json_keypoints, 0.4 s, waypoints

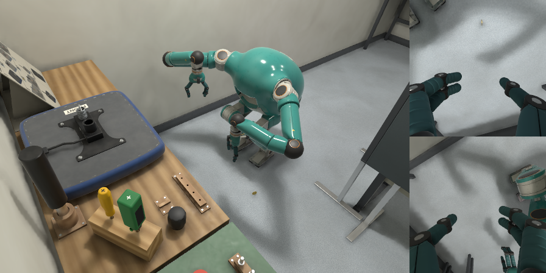R 417 -188 590, -1 -1 -100, -89 46 1, 75, tips 0 -47 145, 12 46 147, -12 46 146. L 454 170 406, 1 0 -100, 52 85 0, 67, tips 0 49 146, 12 -34 136, -12 -36 139. Base. Camera 1302 849 1523, -50 -54 -68, -75 66 4
{"right": {"points": [418.5, -187.2, 709.7, 459.4, -210.0, 589.4, 374.9, -166.2, 590.0], "thumb": [0.0, -46.7, 145.3], "index": [11.5, 45.6, 146.5], "middle": [-11.5, 45.6, 146.2]}, "left": {"points": [452.7, 170.8, 526.2, 476.2, 207.2, 406.2, 430.9, 133.2, 406.2], "thumb": [0.0, 48.5, 145.7], "index": [11.5, -34.3, 135.8], "middle": [-11.5, -36.4, 138.5]}, "base": [0.0, 0.0, 0.000]}

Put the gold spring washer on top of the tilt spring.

{"right": {"points": [418.5, -187.1, 709.6, 459.5, -210.0, 589.3, 374.9, -166.1, 589.9], "thumb": [0.0, -47.3, 145.6], "index": [11.5, 45.9, 146.6], "middle": [-11.5, 46.1, 146.2]}, "left": {"points": [439.6, 201.2, 436.8, 457.9, 228.4, 316.8, 423.9, 172.7, 316.8], "thumb": [0.0, 31.4, 132.1], "index": [11.5, -29.5, 130.6], "middle": [-11.5, -29.3, 130.2]}, "base": [0.2, 0.0, 0.000]}
